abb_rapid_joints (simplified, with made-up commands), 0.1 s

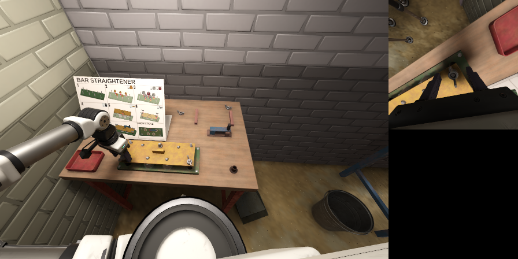R joints -91 108 104 116 79 70 -172, 600 252 83, 0 0 -100, 49 87 0, 60. Torso joints 639. Base. Camera 247 -10 627, 64 -9 -76, -13 -99 0
MoveAbsJ [-90.6,108.1,104.0,116.2,78.8,69.9,-171.7], v10, fine, tool0;
g_MoveTo 60.4;
Set_torso [639.3];
Set_base [0.0,0.0,0.0];

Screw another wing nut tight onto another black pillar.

MoveAbsJ [-90.5,108.1,104.0,116.2,78.8,69.9,-171.8], v10, fine, tool0;
g_MoveTo 20.4;
Set_base [0.1,0.1,0.0];
